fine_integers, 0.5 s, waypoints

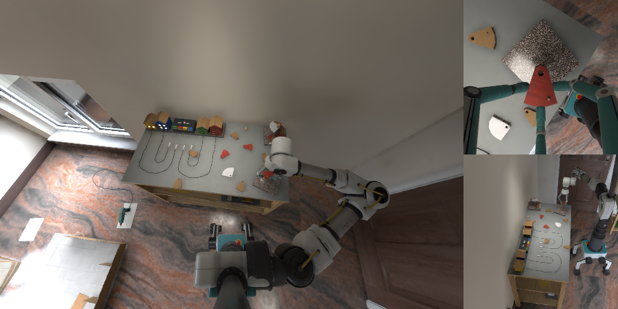R 440 -206 148, 0 0 -100, -98 18 0, 39, tips 0 -27 199, 24 13 199, -21 12 199. Base. Camera 143 -9 966, 46 0 -89, -2 -100 0
44019,-20608,14764,-20135,24109,49,3936,0,-2676,19885,2366,1336,19883,-2102,1220,19853,0,0,0

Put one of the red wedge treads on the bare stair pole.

44019,-20608,12264,-19967,24294,55,2443,0,-1671,19673,1160,281,19485,-1242,634,19621,-5,2,0
